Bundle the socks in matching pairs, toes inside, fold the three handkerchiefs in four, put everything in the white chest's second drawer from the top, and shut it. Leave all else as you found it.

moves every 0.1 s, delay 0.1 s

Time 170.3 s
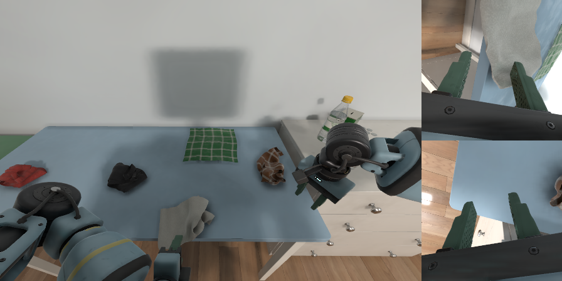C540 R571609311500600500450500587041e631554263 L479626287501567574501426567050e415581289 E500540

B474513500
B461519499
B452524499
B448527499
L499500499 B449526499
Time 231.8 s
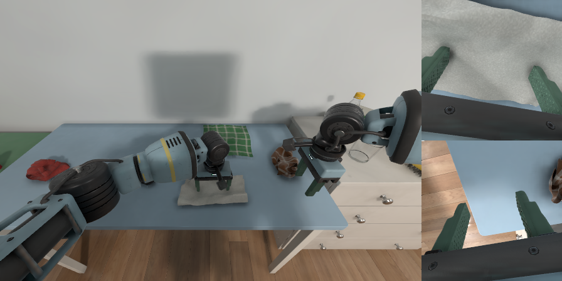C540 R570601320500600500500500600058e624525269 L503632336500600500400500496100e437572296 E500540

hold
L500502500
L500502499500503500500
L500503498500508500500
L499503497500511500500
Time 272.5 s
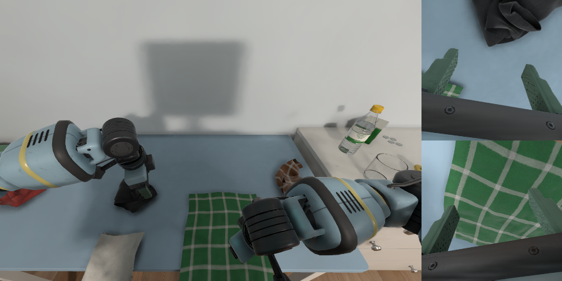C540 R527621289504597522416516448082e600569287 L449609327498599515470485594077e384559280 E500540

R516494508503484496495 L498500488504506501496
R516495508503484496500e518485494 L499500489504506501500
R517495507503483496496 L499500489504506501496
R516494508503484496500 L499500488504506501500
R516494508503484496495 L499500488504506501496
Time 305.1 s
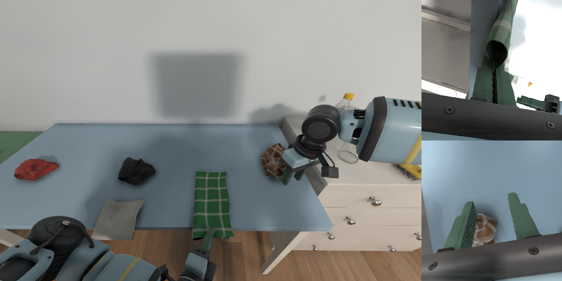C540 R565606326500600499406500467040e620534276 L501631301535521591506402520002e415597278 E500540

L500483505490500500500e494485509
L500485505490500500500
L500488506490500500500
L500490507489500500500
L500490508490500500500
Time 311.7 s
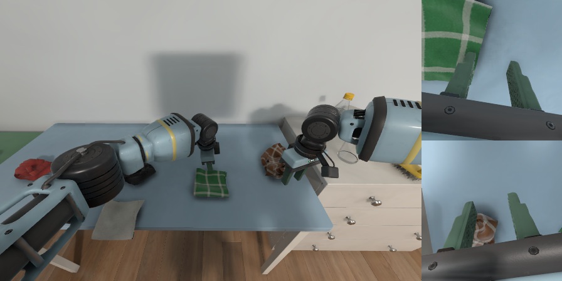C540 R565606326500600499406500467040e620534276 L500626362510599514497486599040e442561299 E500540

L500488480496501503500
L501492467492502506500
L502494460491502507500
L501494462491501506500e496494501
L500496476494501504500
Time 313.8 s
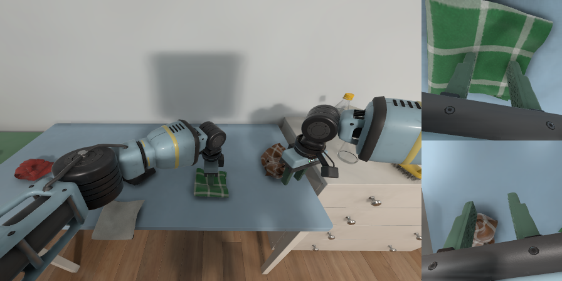C540 R565606326500600499406500467040e620534276 L501630347500600500501500600040e442563298 E500540

L500503500
hold
L500502500
L500502500
L500503500
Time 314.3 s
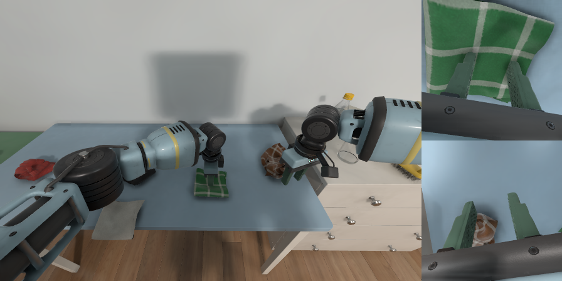C540 R565606326500600499406500467040e620534276 L501631347500600500501500600040e442563298 E500540

L501502500
L501502500
L500502500
L499502500
L496502497
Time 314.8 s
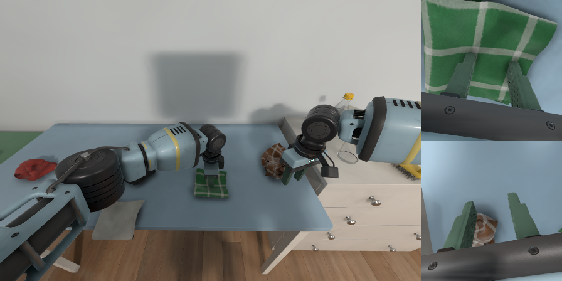C540 R565606326500600499406500467040e620534276 L501633347500600500501500600040e443564298 E500540

L490502491
L485502486500499500500
L483502485499499500500
L483502485
L483502485
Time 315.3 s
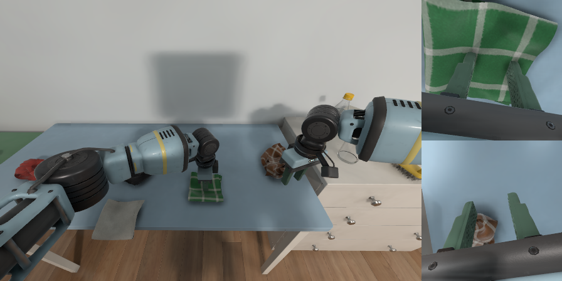C540 R565606327500600499406500467040e620534276 L495633341500600500500500600040e434565298 E500540

L483502484
L483502484
L483503484
L483503485499499500500
L483502484
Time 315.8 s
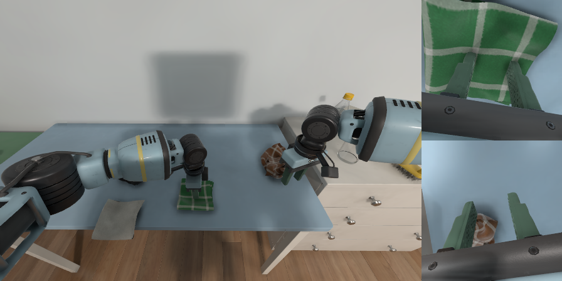C540 R565606327500600499406499467040e620534276 L487633334500600500500500600040e421565297 E500540

L483502484
L483503484
L483503485
L483502484
L483503484499499501500
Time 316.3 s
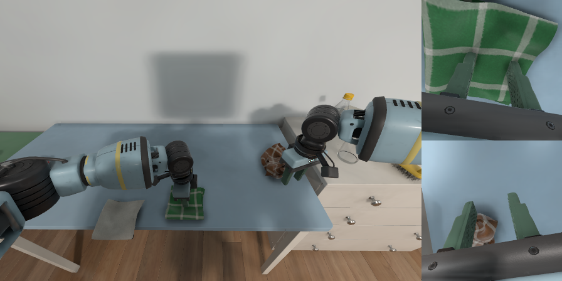C540 R565606327500600499406499467040e620534276 L478633326501600500499500600040e410565293 E500540

L483503484
L483502484
L483502484
L483502485
L483503485
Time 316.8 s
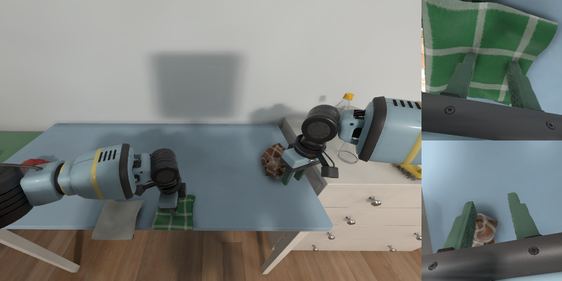C540 R565606326500600499406499467040e620534276 L470633318500600500499500600040e400565289 E500540

L483503484499499500500
L487502487
L493502493
hold
hold
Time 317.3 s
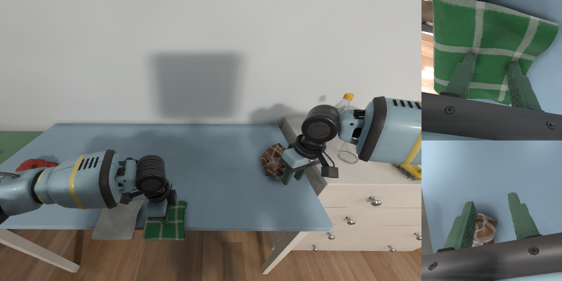C540 R565606327500600499406500467040e620534276 L464633313500600500498500600040e393565285 E500540

hold
hold
hold
L499494500499501501500
L499486500499502501500
L500480500500502500500
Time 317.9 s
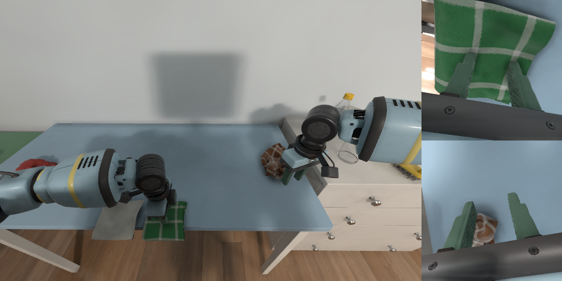C540 R565606326500600499406500467040e620534276 L463631313500600500499500600040e393565285 E500540

R501500499 L499480501500501500500
R505499496 L490480510500494500500
R509498493 L481482519500487500500
R511497492 L476482523500483500500
R512497491 L475483523500483501500
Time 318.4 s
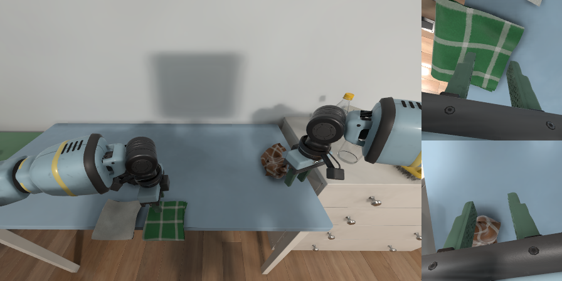C540 R568606324500600500406500467040e622534274 L458621318500600500488500599040e390560284 E500540

R512497491 L475483524500482501500
R512498491500500499500 L476483524500482500500e493487497
R511498492 L476483524500483500500
R511498492 L477484522500484500500
R507498495 L486490513500490500500
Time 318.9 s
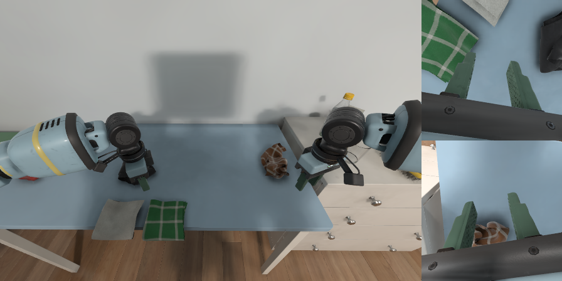C540 R574604320501600500406500467040e627534268 L445611330500600499457500590040e386554282 E500540

hold
R500500500 L500500501
hold
hold
B501496500
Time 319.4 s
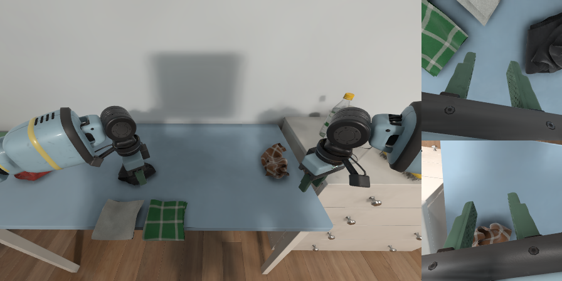C540 R575604319501600500406500467040e629534266 L443609333500600499451501587040e385553282 E500540

B502489500
B504481500
B506474500
B507470500
B507468500
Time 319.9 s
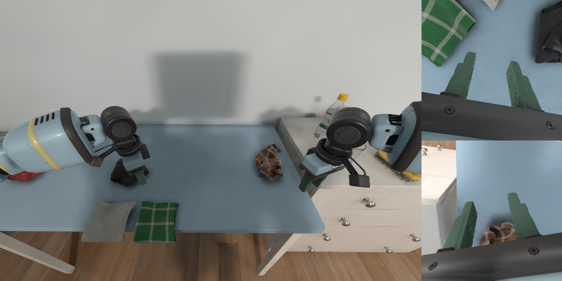C540 R575604319501600500406501467040e627534266 L443609333500600499451500587040e383553282 E500540

B506469500
B505472500
B505477500
B504484500
B502492500
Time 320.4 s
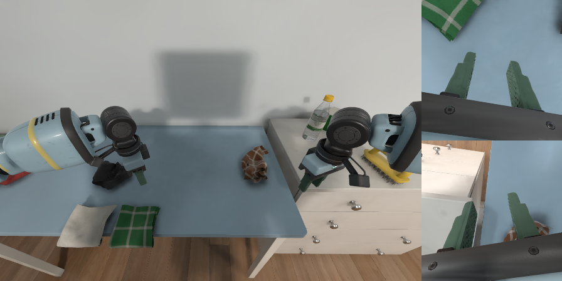C540 R575604319500600500406500467040e627534266 L443609333499600499451500587040e384553282 E500540

hold
hold
hold
hold
hold
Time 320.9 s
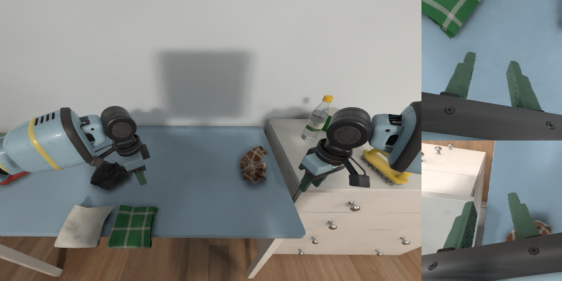C540 R575604319501600500406500467040e629534267 L443609333500600499451500587040e385553282 E500540

hold
hold
R491502505500494500497
R482504511500487500496
R478505514500484500500
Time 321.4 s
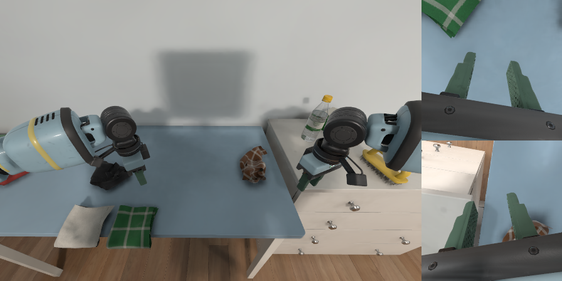C540 R573604320501600500408500461036e628534268 L443609333500600499451500587040e385553282 E500540

R478505514500484500500
R479505513500484500500
R479505513500485500496
R479505513501485501500
R479505513501484501500e482500515
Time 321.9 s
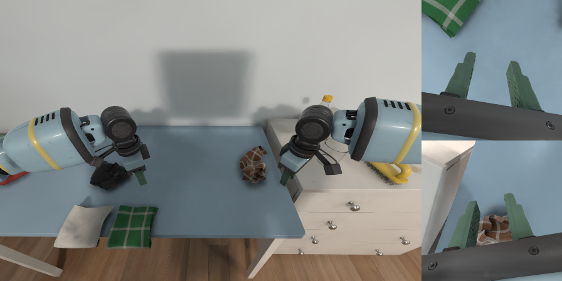C540 R561607328501600499423500436032e618536278 L443609333500600499451500587040e385553282 E500540

R479504513500484500500
R479504513500485500496
R479505513500485500500
R480505513501484500500
R483507510501484500500
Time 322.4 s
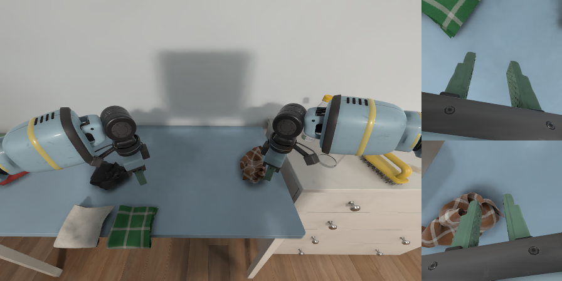C540 R550609335500600500445500417028e608537286 L443609333500600499451500587040e385553282 E500540

R487509508500483500500
R489509506500483500500
R489509506500483500500e488503506
R489509506500483500500
R489510506500483500500
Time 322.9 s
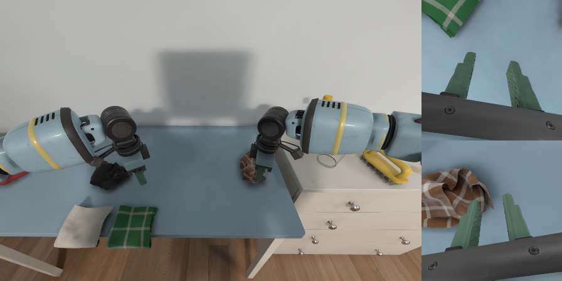C540 R543614339500600500474500403028e600540291 L443610333500600499451500587040e385553282 E500540

R489511506500482500500
R490508506501484500500
R493505503500490500500
hold
hold
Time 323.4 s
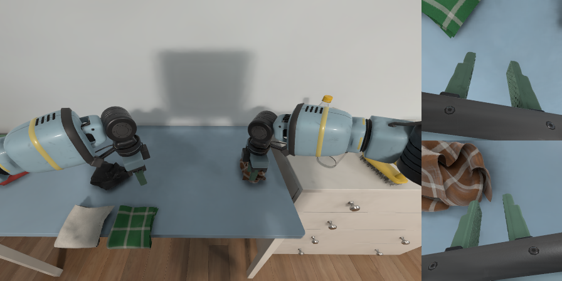C540 R539619342500600500499500400028e595544294 L443610333500600499451500587040e385553282 E500540

hold
R501506501501500501497
R501511501501500501494
R500514500
R500513500
R500512500
